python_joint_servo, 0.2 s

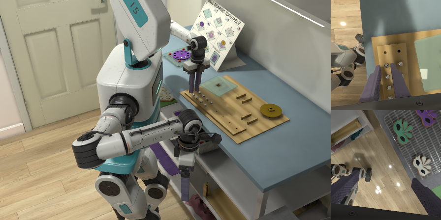R joints 6 110 11 119 116 -94 31, 323 -393 197, 0 0 -100, 0 -100 0, 128. L joints 92 96 -91 140 -86 91 -2, 254 347 59, -5 -3 -100, 72 69 -6, 23. Torso joints 360. Base. Camera 428 -1289 1194, -15 78 -61, 98 18 -2
right.servo_j([0.102, 1.919, 0.186, 2.082, 2.016, -1.643, 0.543])
right.gripper.move(0.128)
left.servo_j([1.597, 1.668, -1.582, 2.443, -1.500, 1.596, -0.031])
left.gripper.move(0.023)
torso.move(0.360)
base.move(0.000, 0.000, 0.000)

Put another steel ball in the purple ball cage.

left.servo_j([1.571, 1.672, -1.603, 2.440, -1.533, 1.566, -0.040])
